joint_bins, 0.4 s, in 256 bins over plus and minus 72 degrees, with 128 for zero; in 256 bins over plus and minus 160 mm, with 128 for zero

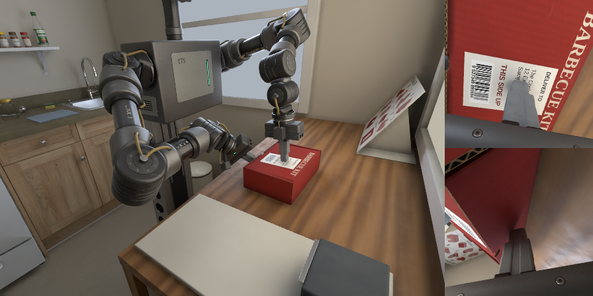R joints 58 33 -91 135 -30 -58 26, 405 -16 46, 48 61 -63, -69 -18 -70, 0. L joints 108 -6 -118 91 -60 12 95, 510 -18 89, 9 0 -100, 99 -4 9, 0. Torso joints 749. Base. Camera 733 -659 431, -54 73 -42, 81 58 -5

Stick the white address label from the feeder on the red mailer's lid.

128 128 128 128 128 128 128 0 128 129 129 133 127 126 132 0 128 128 128 128
